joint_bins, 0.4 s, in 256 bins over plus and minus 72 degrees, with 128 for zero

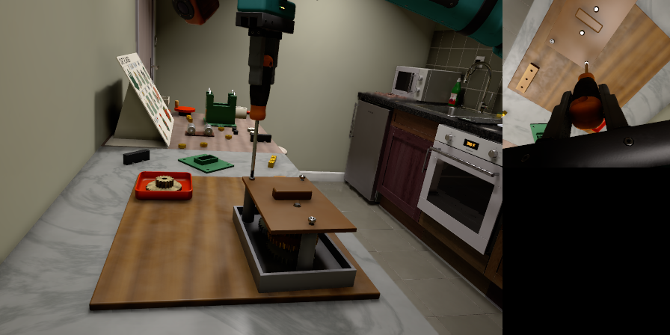R joints 8 16 58 1 107 21, 774 -96 290, -1 1 -100, 48 88 0, 33. Camera 775 509 334, 0 -95 -32, -100 -4 9

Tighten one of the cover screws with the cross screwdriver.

128 127 129 129 126 214 54
